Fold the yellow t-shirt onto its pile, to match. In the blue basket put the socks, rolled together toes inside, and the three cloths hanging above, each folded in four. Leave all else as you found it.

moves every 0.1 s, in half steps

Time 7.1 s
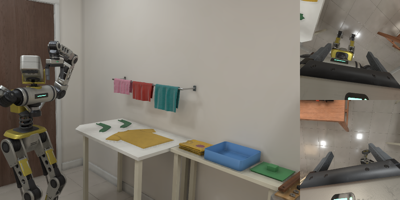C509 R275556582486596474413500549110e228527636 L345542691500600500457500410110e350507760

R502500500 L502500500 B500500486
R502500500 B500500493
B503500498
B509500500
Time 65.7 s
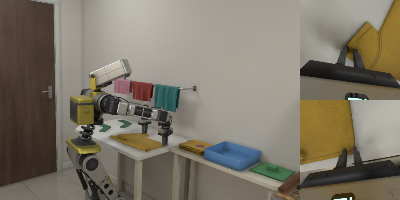C509 R535661729500600501572499570019e522589660 L494661801501600500429501430021e423594796

R496508496500500500496 L494508496500500502494
R494508494 L494508496
R496508494498500500495 L494510496500500502495
R496510494 L492510495
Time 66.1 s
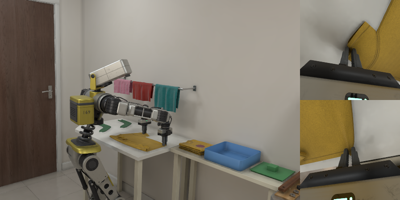C509 R534661729501600500572499570010e522589659 L493661800500600501429501430010e422594797

R496510494500500502497 L492508495500500500497
R494510494500500502500 L492510495
R494510494 L494510496500500502495
R494510494 L494510496
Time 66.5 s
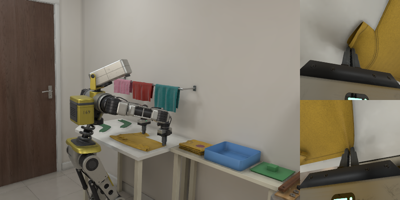C509 R533661728501600501571499570006e522590659 L492661799500600501429501430003e421594797

R494510494 L494510496
R496510494
hold
hold
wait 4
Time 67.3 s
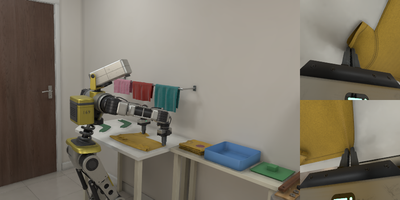C509 R533661728501600501572499570006e522590658 L492661799500600501429501430003e421594798

R498506496 L494490496
R496500494 L490470493498500502500
R496494494 L490456493
R496490494 L489454489
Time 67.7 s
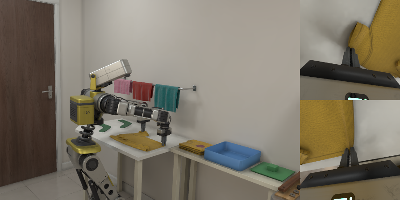C509 R532660727500600500572500570006e522589657 L490654798500600500429500430003e419592799

R496488496 L483456483
R494488494 L477458480
R492488493 L476458476
R491488491 L472462472
